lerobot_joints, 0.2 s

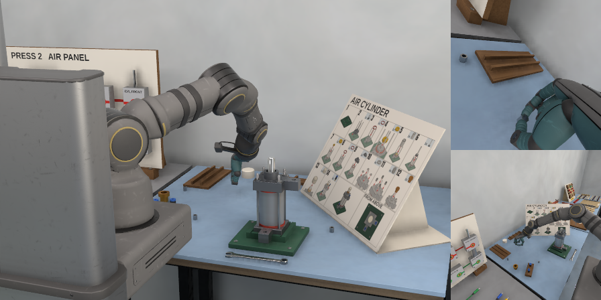R joints 36 72 41 68 -12 26 -37, 633 -21 829, -7 16 -98, 92 39 0, 2, tips 15 28 90, 16 46 92, 6 37 53. Torso joints 582. Base. Camera -973 -618 1414, 90 35 -27, 35 -94 -2
{"j1.pos": 35.8, "j2.pos": 71.5, "j3.pos": 41.1, "j4.pos": 68.2, "j5.pos": -11.6, "j6.pos": 25.9, "j7.pos": -37.1, "grip.pos": 2, "thumb_x.pos": 14.6, "thumb_y.pos": 27.6, "thumb_z.pos": 90.3, "index_x.pos": 15.5, "index_y.pos": 46.1, "index_z.pos": 91.8, "middle_x.pos": 5.5, "middle_y.pos": 37.4, "middle_z.pos": 52.6, "t1.pos": 582.0, "forward.pos": 0.0, "left.pos": 0.0, "turn_left.pos": 0.0}

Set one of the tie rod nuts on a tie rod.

{"j1.pos": 40.0, "j2.pos": 67.8, "j3.pos": 44.0, "j4.pos": 71.4, "j5.pos": -11.4, "j6.pos": 30.2, "j7.pos": -40.5, "grip.pos": 0, "thumb_x.pos": 15.5, "thumb_y.pos": 35.4, "thumb_z.pos": 87.0, "index_x.pos": 16.5, "index_y.pos": 38.4, "index_z.pos": 87.5, "middle_x.pos": 5.5, "middle_y.pos": 37.4, "middle_z.pos": 52.5, "t1.pos": 582.0, "forward.pos": 0.0, "left.pos": 0.1, "turn_left.pos": 0.0}
